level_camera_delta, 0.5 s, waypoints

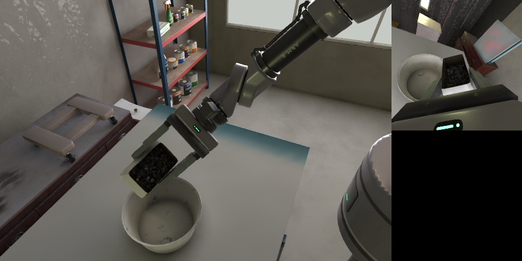R -119 433 370, -78 49 -40, -63 -68 38, 71. Camera 1874, -4 67 74, 100 5 0

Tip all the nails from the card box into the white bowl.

R491494498540476527494
